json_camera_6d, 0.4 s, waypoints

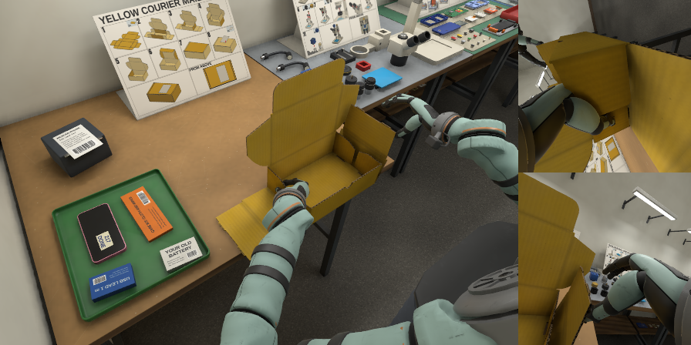R 307 -122 809, -57 20 80, -7 -98 20, 69, tips 12 -1 105, 18 80 105, 4 80 105. L 52 39 808, -47 -11 88, -82 41 -39, 0, tips 12 -33 103, 18 -42 105, 4 -42 104. Base. Camera 647, 0 -69 -72
{"right": {"position": [0.307, -0.122, 0.809], "rotation": [-0.818, -0.062, -0.572, -0.066, -0.978, 0.199], "gripper": 0.069, "thumb": [0.012, -0.001, 0.105], "index": [0.018, 0.080, 0.105], "middle": [0.004, 0.080, 0.105]}, "left": {"position": [0.052, 0.039, 0.808], "rotation": [0.320, 0.904, 0.285, -0.823, 0.414, -0.389], "gripper": 0.000, "thumb": [0.012, -0.033, 0.103], "index": [0.018, -0.042, 0.105], "middle": [0.004, -0.042, 0.104]}, "base": [0.000, 0.000, 0.000]}

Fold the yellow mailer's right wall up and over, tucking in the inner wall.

{"right": {"position": [0.297, -0.105, 0.813], "rotation": [-0.692, 0.077, -0.718, -0.363, -0.896, 0.254], "gripper": 0.054, "thumb": [0.013, 0.006, 0.105], "index": [0.018, 0.072, 0.105], "middle": [0.004, 0.070, 0.105]}, "left": {"position": [0.051, 0.043, 0.813], "rotation": [0.308, 0.904, 0.297, -0.822, 0.410, -0.395], "gripper": 0.000, "thumb": [0.018, -0.068, 0.081], "index": [0.014, -0.016, 0.089], "middle": [0.004, -0.029, 0.096]}, "base": [0.000, 0.000, 0.000]}
